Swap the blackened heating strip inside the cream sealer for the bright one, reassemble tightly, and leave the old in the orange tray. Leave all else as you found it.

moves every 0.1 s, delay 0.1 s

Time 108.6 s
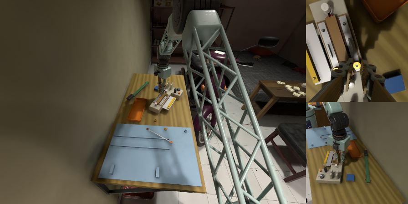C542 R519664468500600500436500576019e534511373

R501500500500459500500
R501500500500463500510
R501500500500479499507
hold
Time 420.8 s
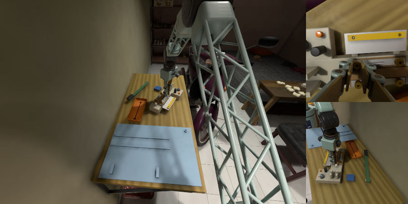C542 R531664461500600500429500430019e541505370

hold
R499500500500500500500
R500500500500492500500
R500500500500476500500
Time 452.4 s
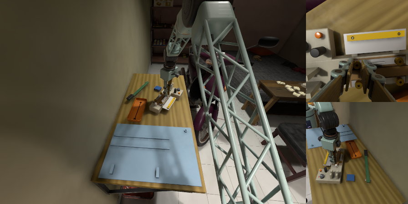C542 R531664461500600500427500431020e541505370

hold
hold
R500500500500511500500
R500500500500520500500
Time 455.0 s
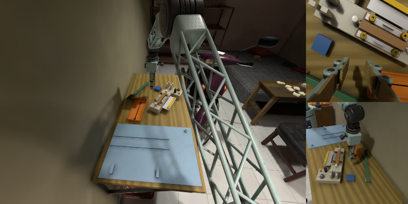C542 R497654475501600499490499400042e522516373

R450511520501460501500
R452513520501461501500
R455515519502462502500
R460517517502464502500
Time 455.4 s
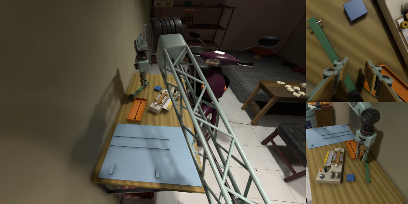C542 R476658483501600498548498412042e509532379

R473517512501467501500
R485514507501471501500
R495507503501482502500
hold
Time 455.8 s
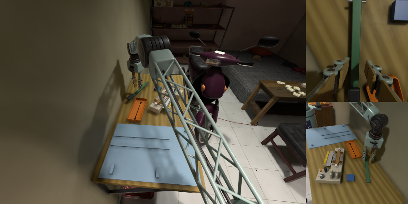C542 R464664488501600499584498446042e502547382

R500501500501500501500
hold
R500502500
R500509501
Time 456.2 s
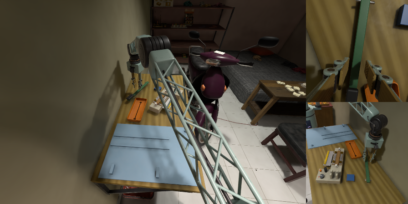C542 R463665488500600500587500451042e502546382

R500519501
R500525501
R500525500
R500517500
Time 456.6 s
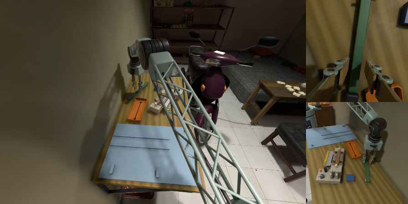C542 R463671488500600499587500451042e502550383

R500510500
R500505500
R500503500500500500460
R500501500500500500460
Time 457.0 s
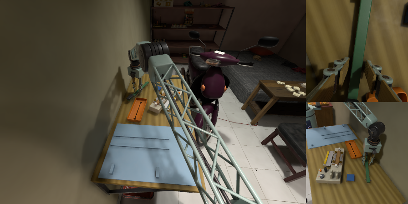C542 R463677489500600500587500451042e501553384

R500500501501500500460
R500500500500500500468
R500500500500500500500
hold
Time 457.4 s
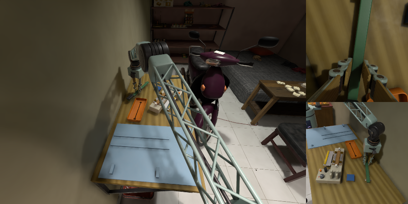C542 R463677489500600500587500451026e501552384

hold
R500497500
R501491499
R507478496
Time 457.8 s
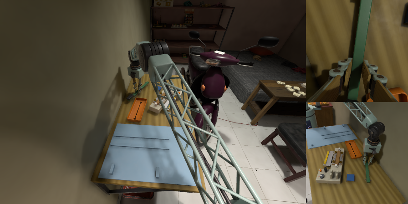C542 R463677488500600500587500451025e501552384

R516466491
R529461483
R539465478
R545470474
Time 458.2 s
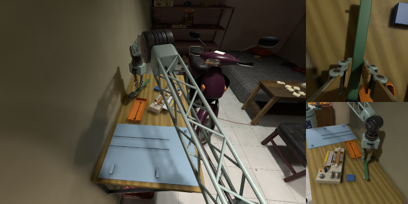C542 R470665485500600501587501451025e506537380

R546474472
R548479472
R549482472
R550484471
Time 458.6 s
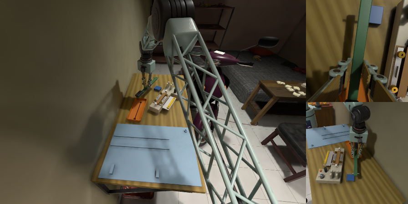C542 R489655473499600502587502451025e518514371

R549487471
R548491472
R545496475
R533502482
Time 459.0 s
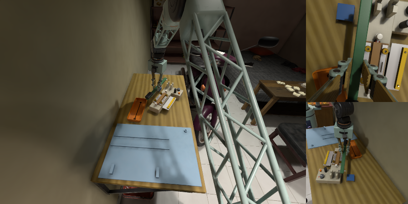C542 R510650461499600502587502451025e530499363

R520506489
R507505496
hold
R500500501
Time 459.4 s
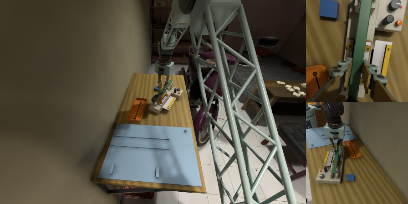C542 R520651455499600500587501451025e535496362

R500500500
hold
hold
R500502501
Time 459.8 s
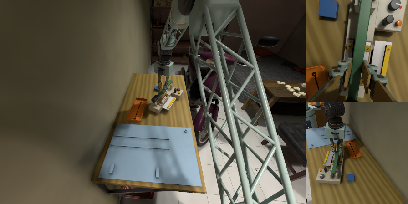C542 R520651456500600500587500451025e535496362

R500505501
R500508501
R500508500
R500508500
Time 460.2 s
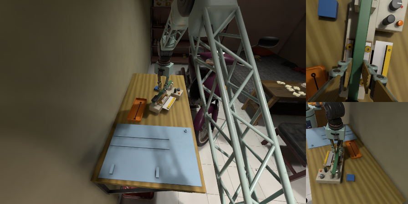C542 R520653456500600500587500451025e535497363

R500508499
R500507500
R500507500
R500506500
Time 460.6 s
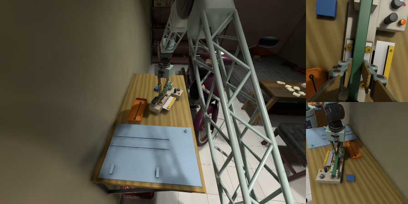C542 R520657456500600500587500451025e535499364

R500505500
R500503500
R500502500500500500517
R500501500
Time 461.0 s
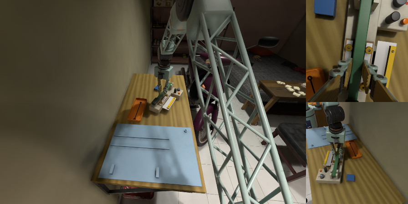C542 R520660456500600500587500451025e534500365

hold
hold
hold
hold
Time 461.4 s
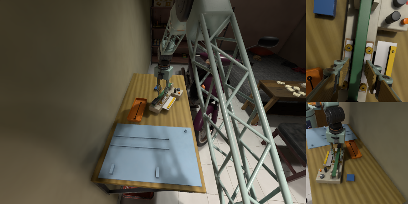C542 R520660456500600500587500451043e534501366

R500490500
R500481502500500500536
R499475511
R497480523
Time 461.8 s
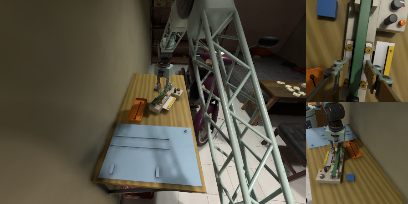C542 R520654457500600500587500451043e535499364

R494488538
R492496549
R491505555
R492511556
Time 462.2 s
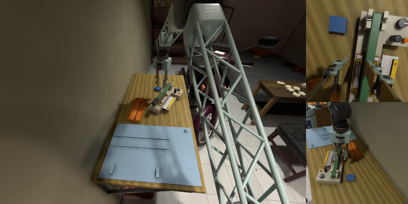C542 R517649474500600499587499451050e534507370

R492516553
R493521550
R493527544
R494533539
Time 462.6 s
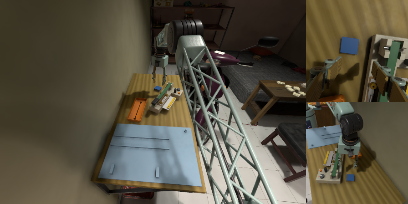C542 R514656495500600498587498451079e532532384

R496531526
R498525513
R499513504
hold
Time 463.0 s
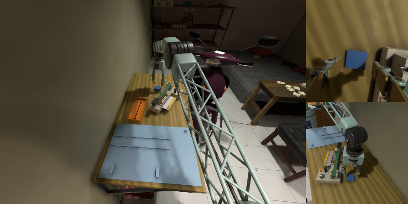C542 R513667504500600498587499451079e530554392

R500501501
hold
hold
R500509500
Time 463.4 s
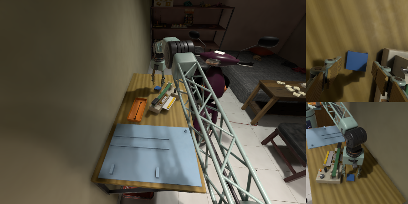C542 R512667504500600500587500451079e530553392

R500518500
R499526500
R499526501
R500520501
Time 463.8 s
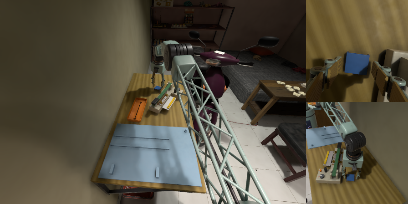C542 R512675504500600500587500451079e530556393

R500513500
R500504500
R500502500
hold
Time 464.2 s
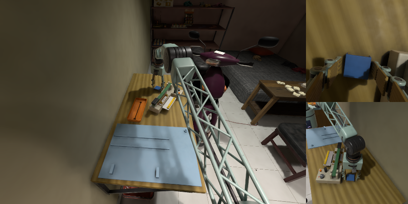C542 R512680505500600500587500451079e530560394

hold
hold
R500500500500500500460
R500500500500500500460
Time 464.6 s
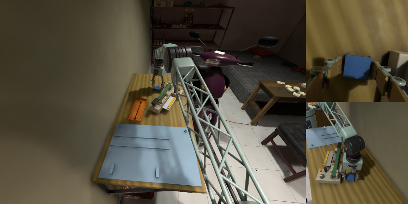C542 R512680505500600500587500451079e530559394

R500500500500500500460
R500500500500500500460
R500500500500500500490
R500500500500500500490
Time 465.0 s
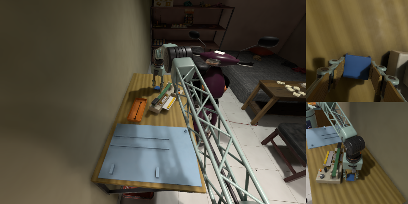C542 R512680505500600500587500451060e530559394

R500500500500500500490
R500497500
R500492500
R501481500
R502469499
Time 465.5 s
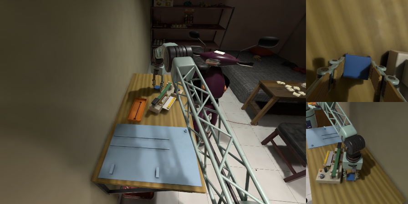C542 R512678505500600500587500451060e530558393

R506458497
R511452495
R519453492
R526456489
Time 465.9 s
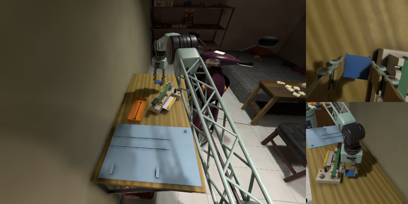C542 R516660503500600501587500451060e532547390

R533463487
R538470484
R541483483
R539494483
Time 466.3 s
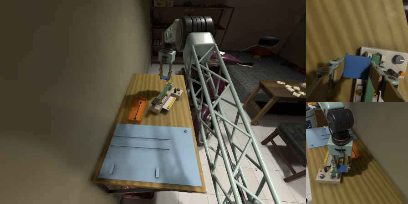C542 R530646497500600501587501451060e540530384

R529504488
R515509494
R505508498
R501504500
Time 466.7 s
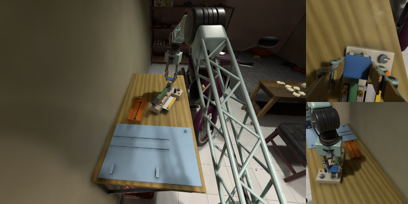C542 R541647493499600500587501451060e547523381

R500500500
hold
hold
hold
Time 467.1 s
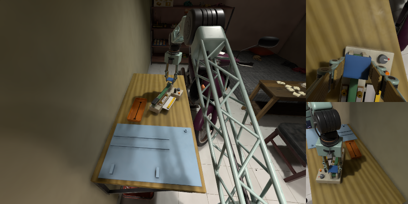C542 R541648493500600500587500451060e547524382

R500503500
R501506500
R501509501
R500509500
R499510500
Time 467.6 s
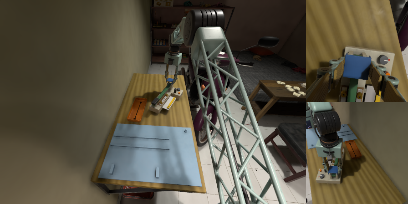C542 R541650493500600500587500451060e547525382

R500509500
R500509501
R500508500
R500508500
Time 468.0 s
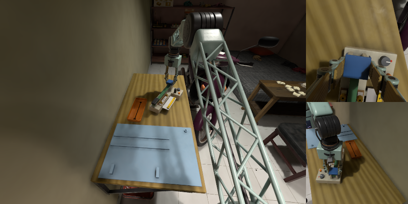C542 R541654493500600500587500451060e547527383

R500508500
R500506500
R500504500
R500505500
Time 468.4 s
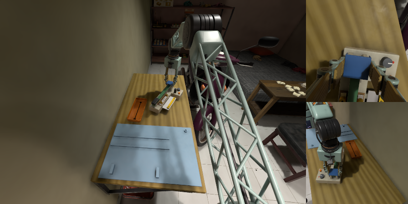C542 R541657493500600500587500451060e547528384

R500509500
R500512500
R500515500
R500516500
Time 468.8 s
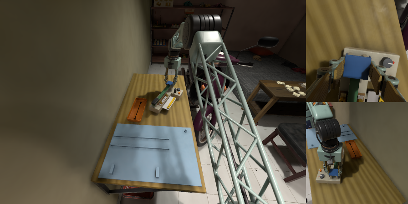C542 R541658493500600500587500451060e547529384

R500517500
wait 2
R500510500
R500503500
R500500500
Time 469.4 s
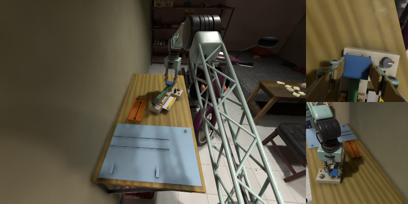C542 R541658493500600500587500451060e547528384

R500498500
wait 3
R500499500500500500518
hold
hold
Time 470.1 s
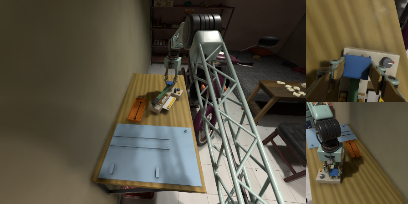C542 R541658493500600500587500451060e547528384

hold
hold
hold
hold
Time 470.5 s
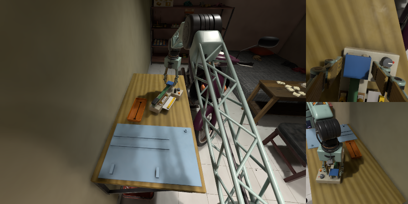C542 R541657493500600500587500451078e547528384

hold
R500486500
R500471498500500500522
R501457490
R501454482
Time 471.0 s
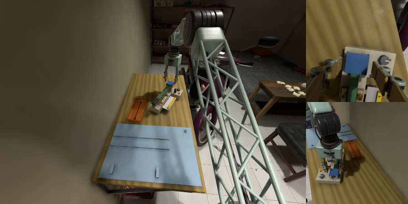C542 R541649492500600500587500451078e547525382

R502455471
R502458464
R502464460
R502470461
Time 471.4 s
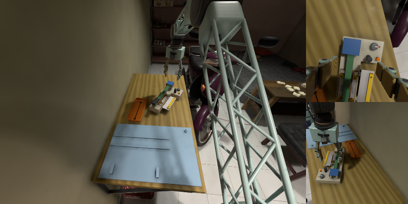C542 R542631480500600502587501451100e548505371

R501483470
R501495480
R500502491
hold
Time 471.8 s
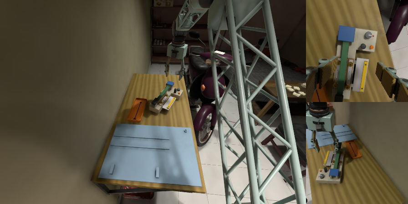C542 R542625468500600502587501451100e548492360

hold
hold
hold
hold
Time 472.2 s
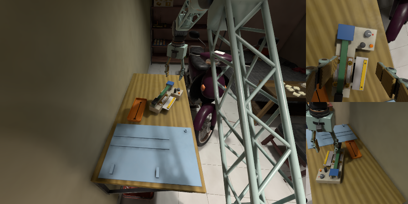C542 R542625468500600500587500451100e548492360

hold
hold
hold
hold
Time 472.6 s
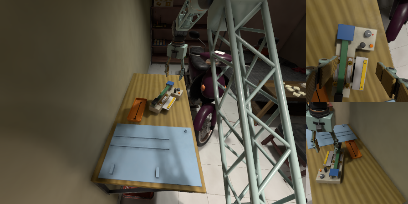C542 R542625468500600500587500451100e548492360

hold
hold
hold
hold
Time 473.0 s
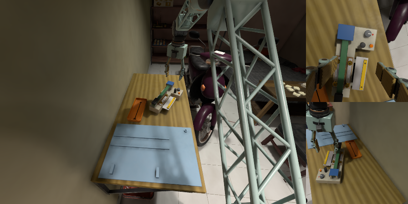C542 R542625468500600500587500451100e548492360

done
